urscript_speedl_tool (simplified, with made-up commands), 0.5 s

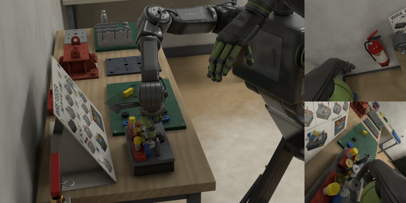R -35 805 1283, 14 99 2, -18 0 98, 13, tips 17 27 106, 17 66 108, 7 45 63, -10 43 56, -22 41 51. L 169 488 1065, 0 100 0, 85 0 53, 96, tips 15 12 123, 21 -106 124, 4 -106 125, -13 -107 122, -28 -104 102. Base. Camera 1766, -2 47 88, 100 4 0

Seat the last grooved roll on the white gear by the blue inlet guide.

right: speedl(in_tool([0.004, 0.000, 0.035, 0.01, 0.00, 0.01]), a=5)
right: rq_move(255)
right: set_thumb([0.000, 0.000, 0.000])
right: set_index([0.000, 0.000, 0.000])
right: set_middle([0.000, 0.000, 0.000])
right: set_ring([0.000, 0.000, 0.000])
right: set_little([0.000, 0.000, 0.000])
left: speedl(in_tool([0.000, 0.000, 0.000, 0.00, 0.00, 0.00]), a=5)
left: rq_move(0)
left: set_thumb([0.000, 0.000, 0.000])
left: set_index([0.000, 0.000, 0.000])
left: set_middle([0.000, 0.000, 0.000])
left: set_ring([0.000, 0.000, 0.000])
left: set_little([0.000, 0.000, 0.000])
set_base([0.000, 0.000, 0.000])
